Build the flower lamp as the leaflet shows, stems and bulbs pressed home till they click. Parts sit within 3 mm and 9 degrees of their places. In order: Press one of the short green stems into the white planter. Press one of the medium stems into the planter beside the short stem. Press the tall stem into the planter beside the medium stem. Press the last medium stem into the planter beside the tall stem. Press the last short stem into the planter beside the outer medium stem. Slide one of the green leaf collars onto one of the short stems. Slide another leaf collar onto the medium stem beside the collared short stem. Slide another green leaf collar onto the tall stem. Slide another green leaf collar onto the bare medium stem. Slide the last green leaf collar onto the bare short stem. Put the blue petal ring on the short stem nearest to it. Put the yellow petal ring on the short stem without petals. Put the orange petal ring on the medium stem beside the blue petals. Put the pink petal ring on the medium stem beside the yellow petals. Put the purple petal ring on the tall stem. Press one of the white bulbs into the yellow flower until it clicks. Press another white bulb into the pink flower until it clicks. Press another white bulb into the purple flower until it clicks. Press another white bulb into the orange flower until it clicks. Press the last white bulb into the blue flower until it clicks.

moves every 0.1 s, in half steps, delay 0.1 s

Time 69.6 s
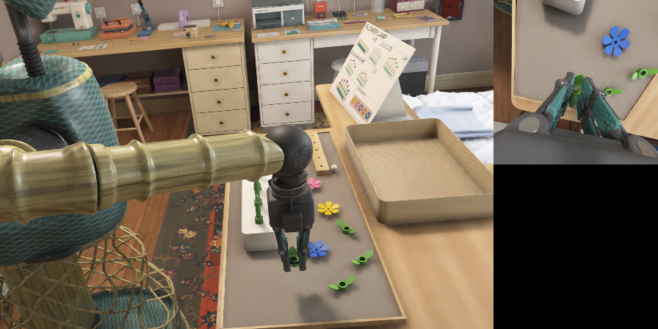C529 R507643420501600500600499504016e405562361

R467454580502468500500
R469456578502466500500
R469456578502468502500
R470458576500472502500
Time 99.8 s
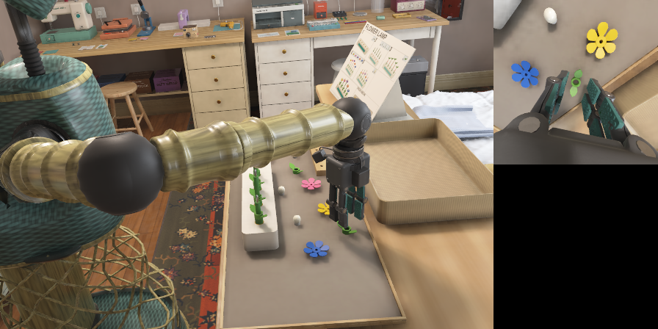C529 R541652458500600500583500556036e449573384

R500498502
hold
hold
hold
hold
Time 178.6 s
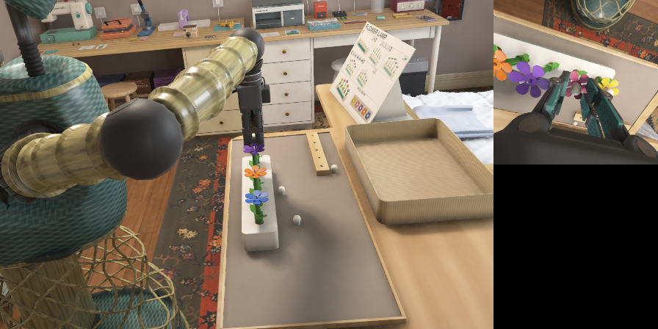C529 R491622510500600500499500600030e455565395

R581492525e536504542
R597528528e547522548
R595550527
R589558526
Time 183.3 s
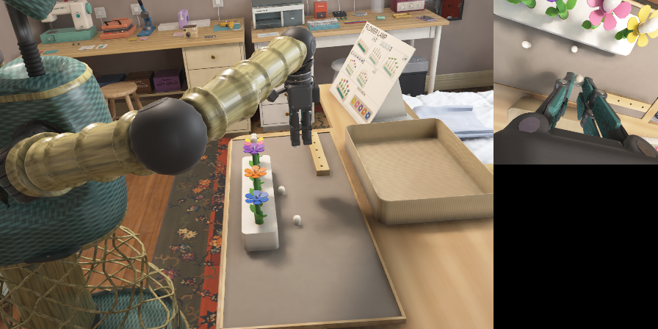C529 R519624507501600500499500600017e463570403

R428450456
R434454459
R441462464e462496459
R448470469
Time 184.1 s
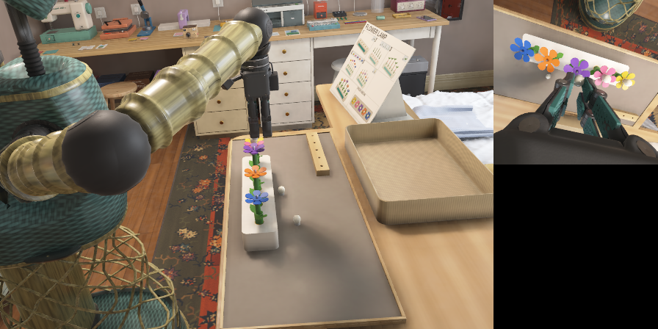C529 R495610492501600500499500600017e446566385

R498508500
hold
hold
hold
hold
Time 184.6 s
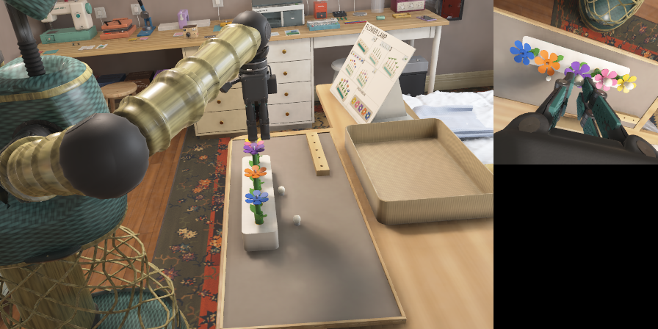C529 R495612492500600499499501600017e445566384

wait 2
R500508500
R500516500
R500522500
R500520502
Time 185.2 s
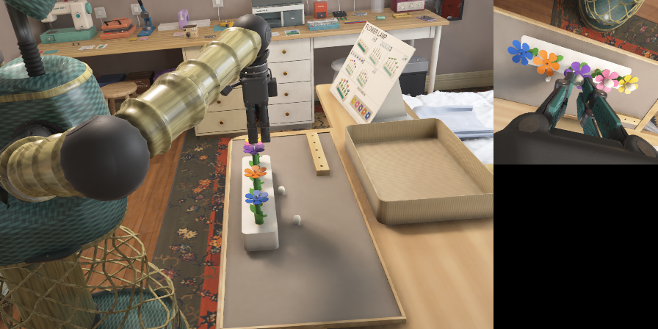C529 R495614492500600500499500600017e445567384

R500512502
hold
hold
R500510500
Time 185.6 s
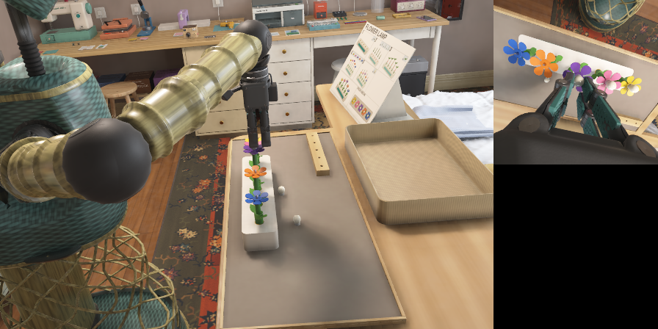C529 R495616492500600499499501600017e446568384

R500520500
R500518500
hold
R500506500
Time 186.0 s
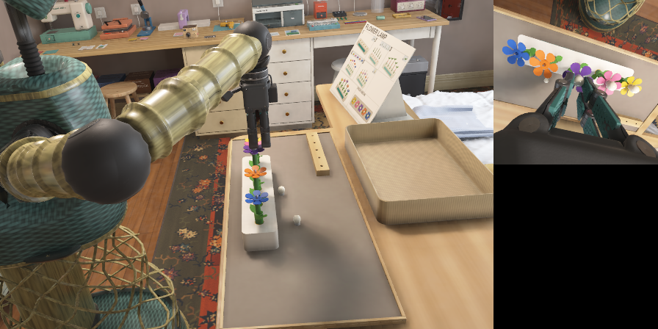C529 R495617492500600500499500600017e446568383

R500496500
R500494500
hold
hold
R500498502
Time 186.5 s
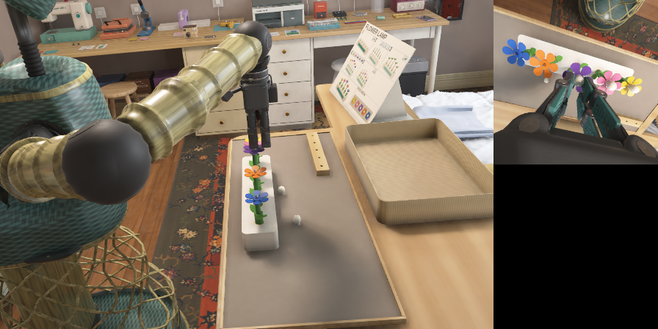C529 R495617492500600500499500600017e445568383

R500500502500500500513
hold
hold
R500502500
hold
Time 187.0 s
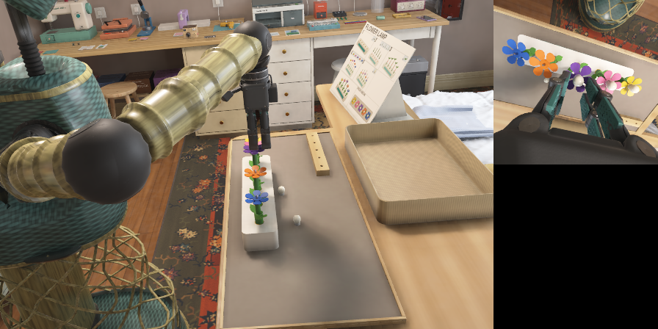C529 R495617492500600500499500600030e445568383

R500500500
hold
hold
R500476502
R500452502
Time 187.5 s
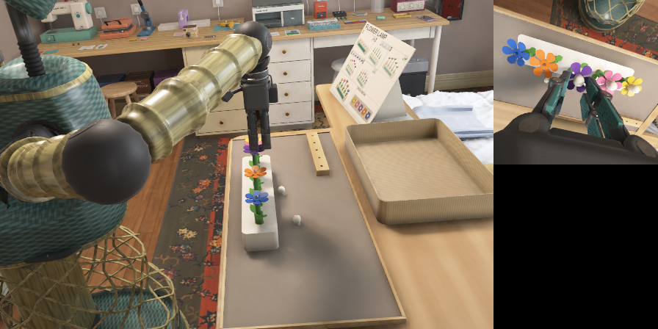C529 R495617492500600500499500600030e445568383

R500452500500506500500
R505466495500516500500
R515486482500526500500
R525502470500532500500
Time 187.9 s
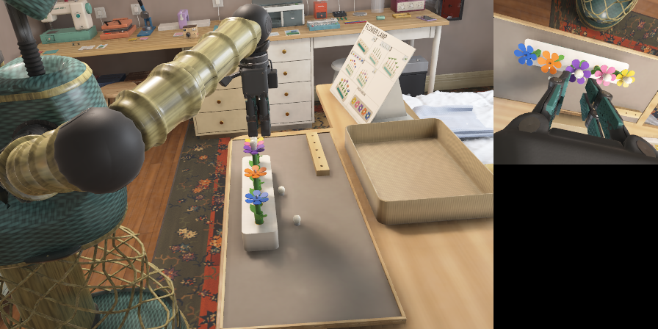C529 R496608491500600500507500600030e444564384

R533516457500534500500e491518482
R540524450500534500500
R538528451500534500500
R533526461500534500500
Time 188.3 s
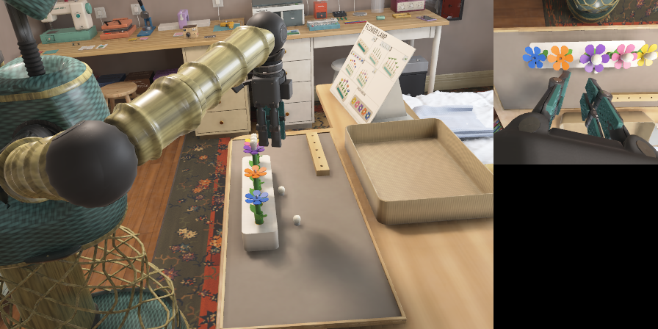C529 R504612481500600500532500595030e442567380

R527528468498534500500
R523530471498536498500
R521534473500536498500
R518538477500536500500
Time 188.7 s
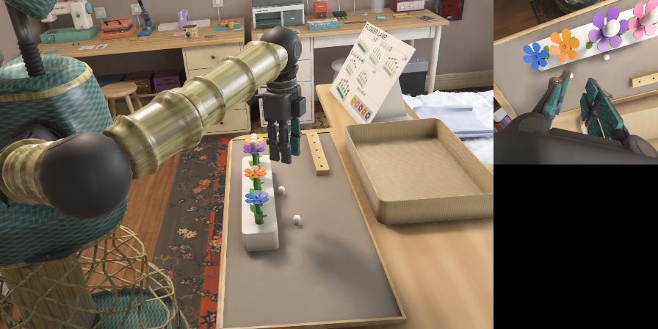C529 R509618474500600500556500583030e440570378

R515542482500536500500
R512546486498536500500
R510550487498536500500
R508554491500536498500
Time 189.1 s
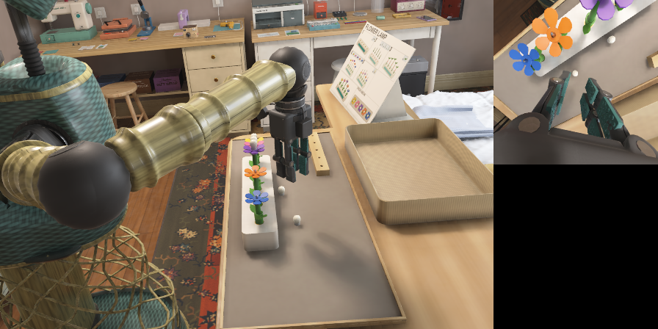C529 R513628470499600500577501564030e439572376

R505560495500536498500e503524492
R500562498500536500503
R500564500500534500500
R500560502500530500500
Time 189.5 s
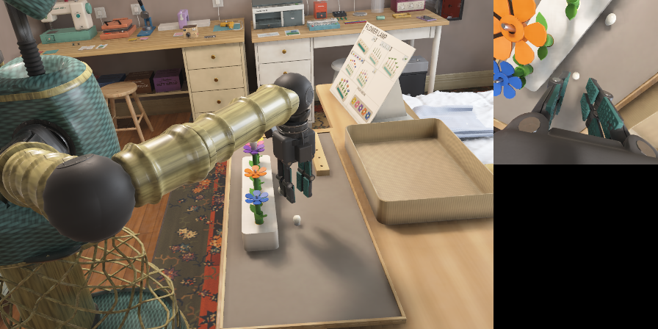C529 R514641469500600500591500541033e440577375

R498546502500522500500
R498530500500514500500
R500512502
R500502502
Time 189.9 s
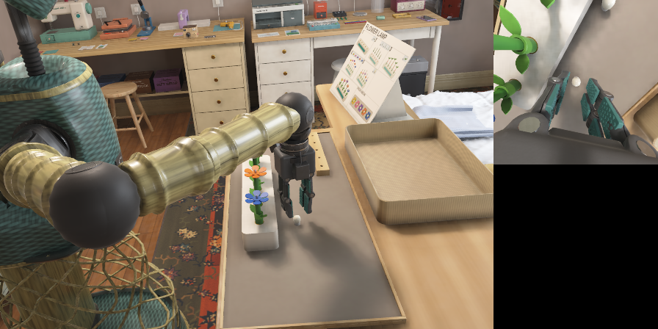C529 R514650469499600500596501527033e441579375

hold
hold
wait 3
R500512500
R500526498
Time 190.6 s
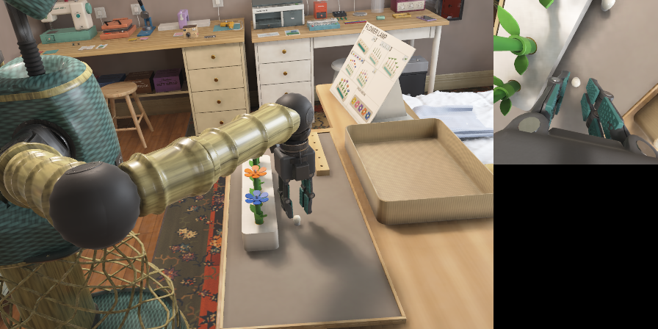C529 R514651469500600500596500527033e441580375

R500536498
R500538500
R500528502
R500512502
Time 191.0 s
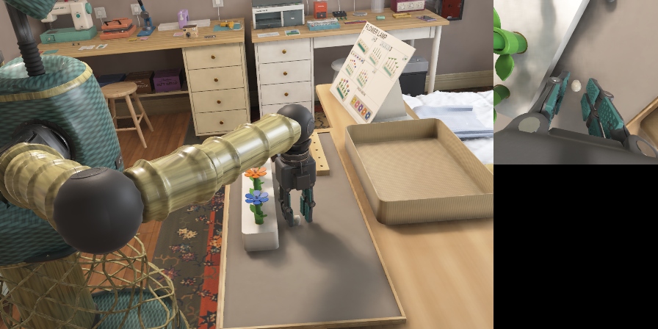C529 R514658469499600500596501527033e442582374

hold
hold
R500498502500500498467
hold
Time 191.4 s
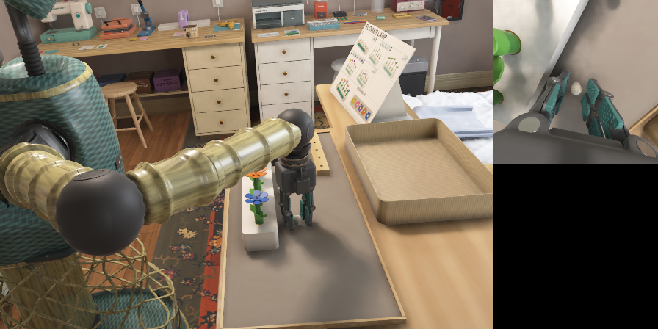C529 R514659469500600500596501527033e442582375

R500500500500500500500
R500500500
hold
hold
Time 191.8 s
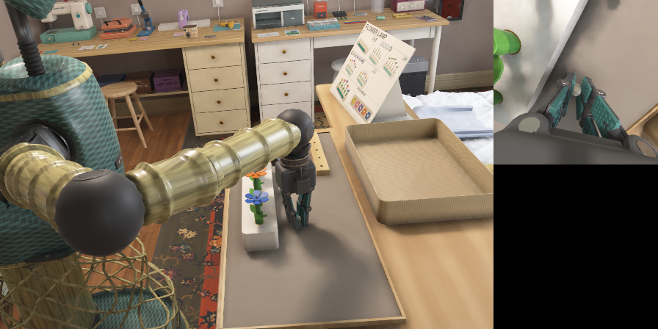C529 R514659469500600500596500527013e442583374

R500468502500498500500
R500438502500496500500e492486499
R498412502500492500500
R498404500500490500500
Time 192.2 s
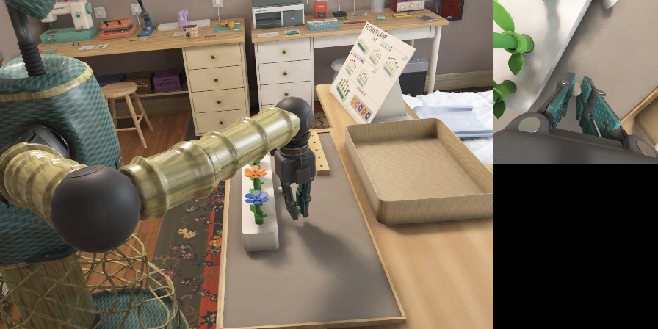C529 R514650469500600500596500530013e441581374

R500396500500490500500
R497398504498490502500
R485400506498488502500
R470408509500486502500
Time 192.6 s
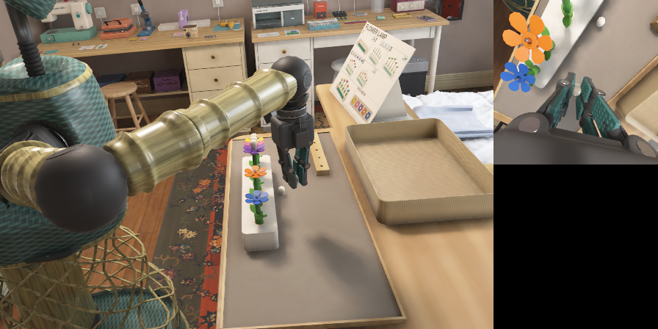C529 R513628469500600500593500537013e438573375

R447430514500486500500
R432458520500486500500e478490488
R430482521500490502500e482500487
R436498518500492502500
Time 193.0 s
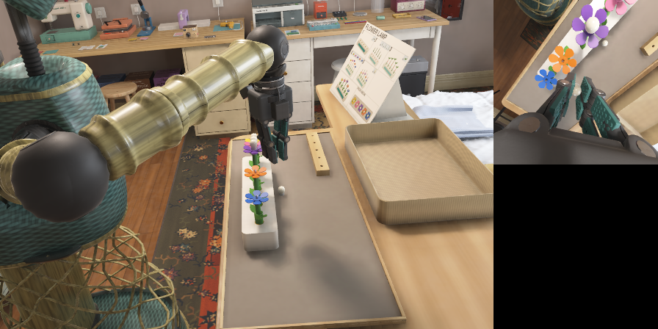C529 R501615472501600500588499547013e434567374

R451512514500494502500
R466520511500494502500
R481520505
R493516503
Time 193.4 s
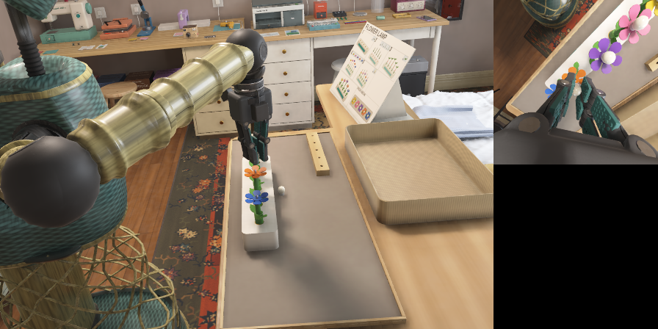C529 R492618475500600499586500551013e431568372

R498508502
hold
hold
R500498500500498500500
hold
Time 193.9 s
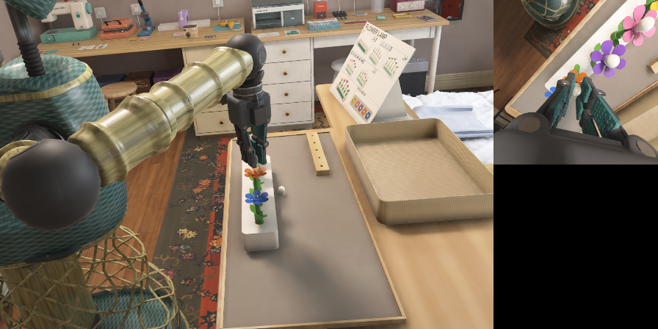C529 R491619475500600500586500551013e431569371

hold
R500508500
R500516500
R502520500
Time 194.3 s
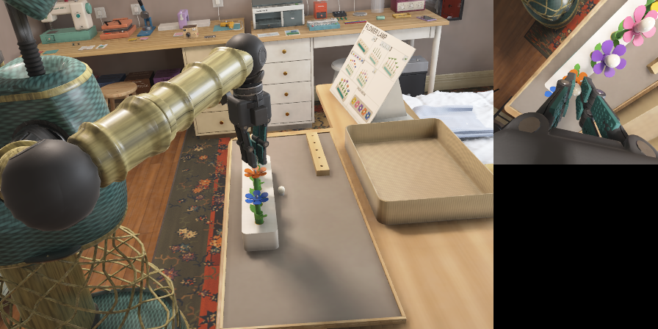C529 R491620475500600500586500551013e431569371

R500520500
hold
R500504500
hold
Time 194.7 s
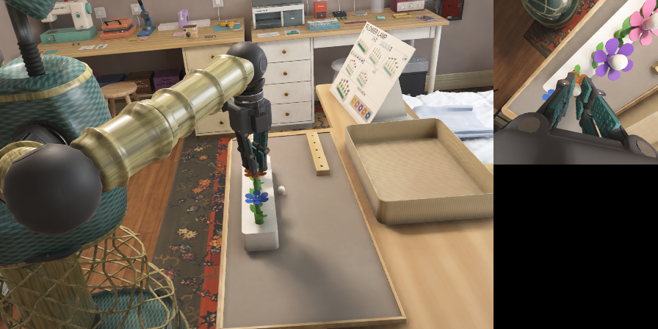C529 R491623474500600500586500552013e431570371

hold
R500512500
R500522500
R500518500
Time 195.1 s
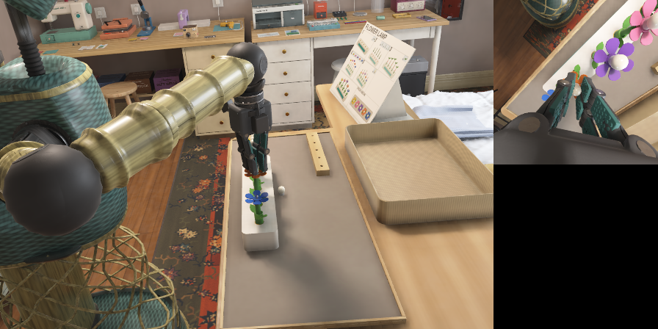C529 R491624474500600500586500551013e431571371

hold
R500506498
R500496500
R500494500
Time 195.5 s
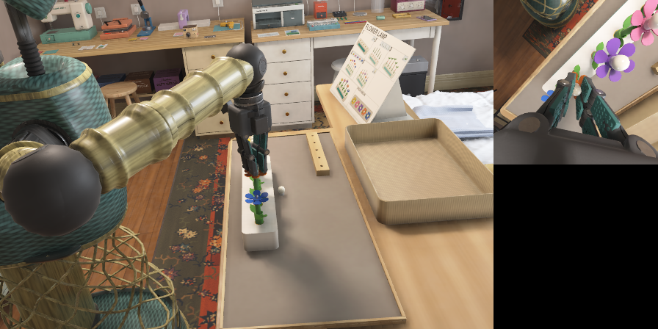C529 R491624475500600500586500551013e431571371

hold
hold
R500498500
R500500500500500500517
hold
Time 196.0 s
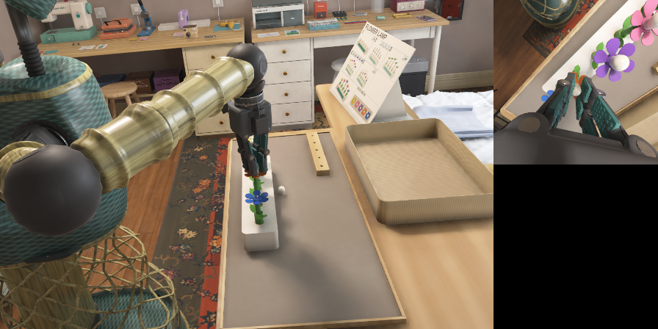C529 R491624475500600500586500552013e431570371

hold
hold
hold
R500500500
hold
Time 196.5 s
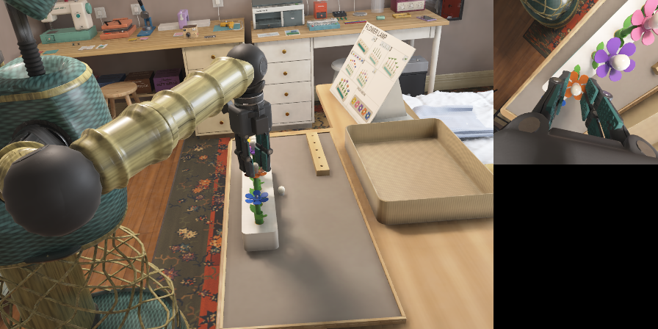C529 R491624474500600500586500552030e431570371

hold
hold
R500470502
R500444502500504500500
R503438509500514500500e500476510
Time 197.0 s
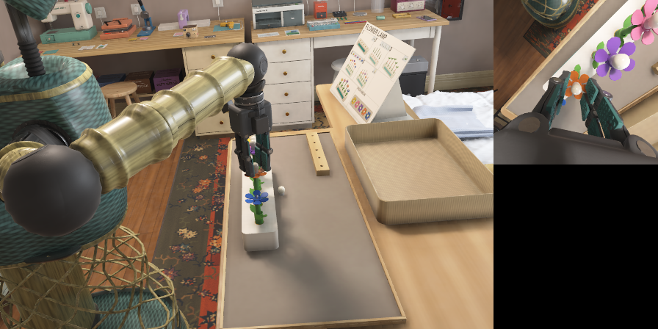C529 R491622474500600500586500552030e431570371

R508448515500526500500e507476517
R518460525500534500500
R524472538498536500500
R532482552500538500500
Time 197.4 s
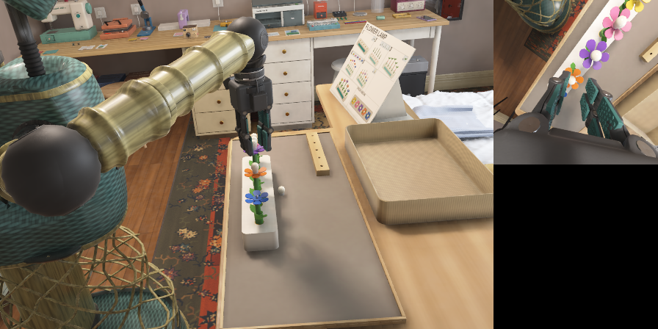C529 R493611477500600500593500536030e432564375

R539492561500538500500
R541498559500538500500
R538504557500536500500
R534510552500536498500
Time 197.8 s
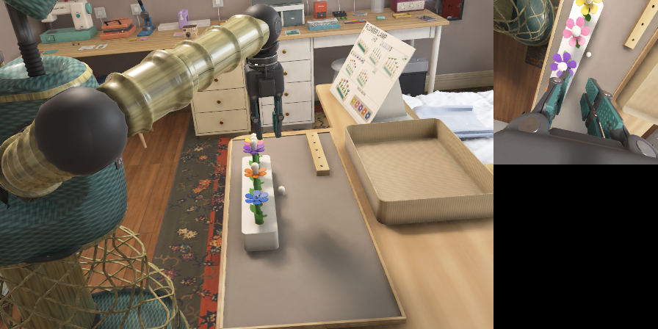C529 R501608489499600500600501508030e440556386

R529516545500538498500
R524522538500538498500
R521526534500536498500e526498528
R520534529500538498500
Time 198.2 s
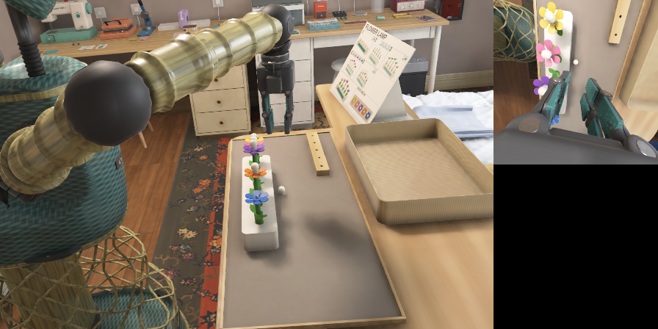C529 R508611499500600500598500480030e447552396

R516542525502538500500
R511546518502538500500
R506550511500538498500
R503558507500536498500
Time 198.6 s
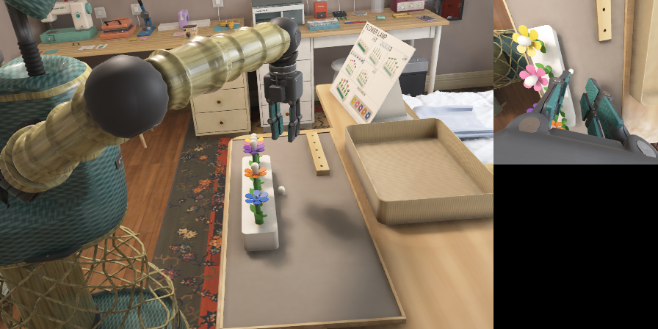C529 R511620505499600500588501453030e452552401

R501566504500536500500
R500572500500538500500
R500574500500538500500
R500570502500534500500
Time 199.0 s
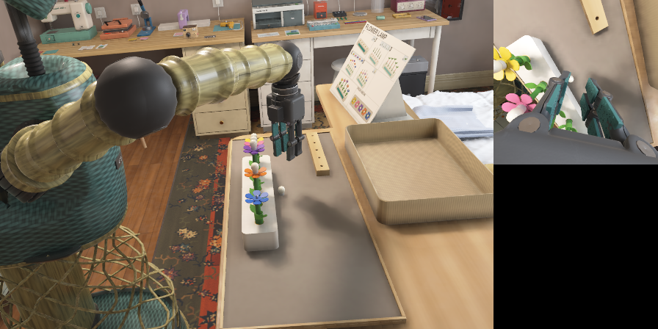C529 R512635505500600500571500430030e454554403

R500566502500530498500
R500550500500522498500
R498532500500514500500
R498516500500506500500
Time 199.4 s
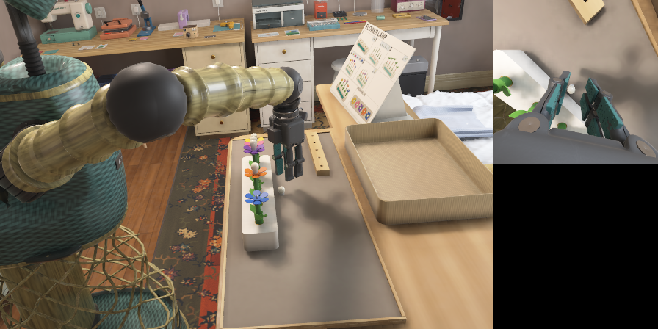C529 R512648506500600500554500416030e457557404

hold
R500498500
hold
hold
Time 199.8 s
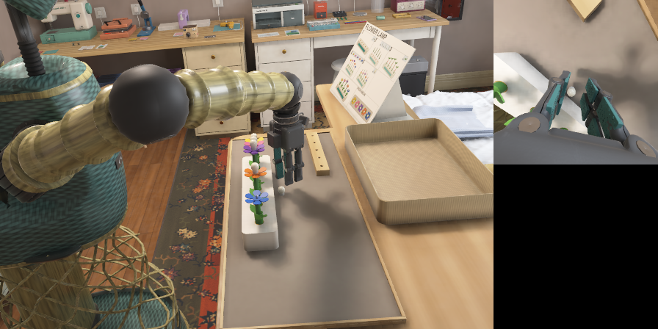C529 R512651505500600500552500414030e458557405

hold
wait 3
R494512499500500500496
R488526498
R490536498
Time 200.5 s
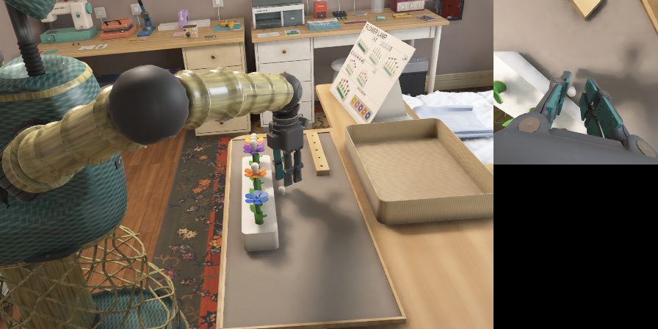C529 R511652505500600500552500414026e458557404

R496538499e511522498
R500526500
R500512500
hold
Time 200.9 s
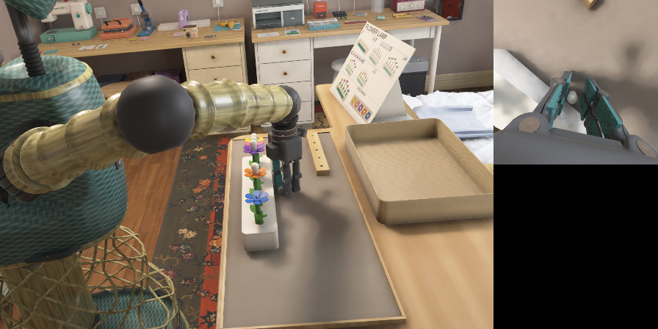C529 R510659505500600500552500414026e459561404

hold
R500500500500500500474
hold
hold
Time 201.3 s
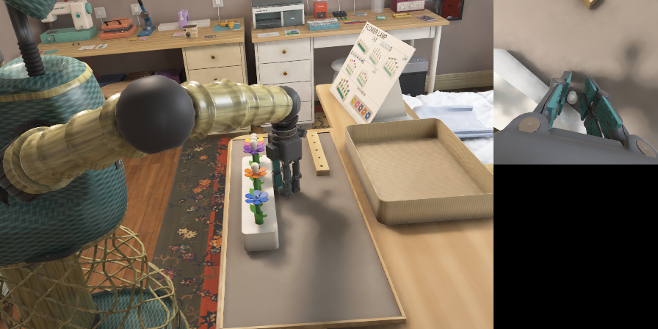C529 R510659505500600500552500414023e459561404

hold
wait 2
R500468502
R500438502500498500500
R498422502500486500500
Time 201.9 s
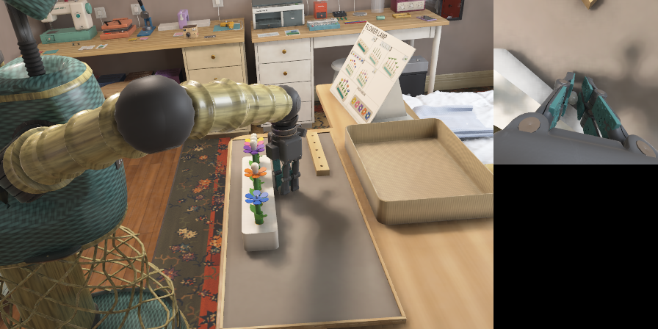C529 R510657505500600500552500414017e459560404

R500424502500472500500
R502430500500464500500
R500432500500460500500
R498434500500460500500
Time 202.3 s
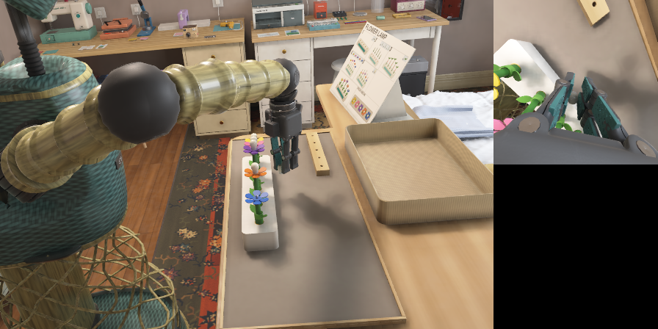C529 R510640505500600500566500425017e455555402

R500436500500462500500
R500442500498462502500
R500446500498462502500
R496450497500462500500
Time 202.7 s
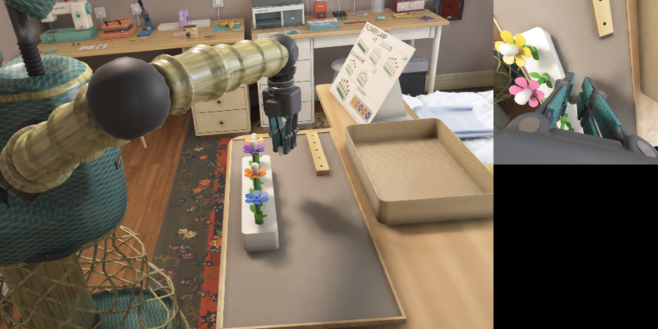C529 R510626505500600500585500448017e452553401

R495454491500462500500
R494460487500462500500
R492468485500462500500
R489472480500462500500e491514478
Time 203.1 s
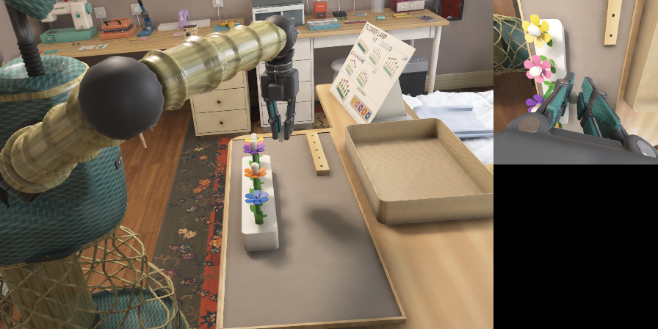C529 R509616503500600500597500474017e450552399

R487476478500462500500
R486482473500462500500
R485488469498462502500
R481492467498462502500
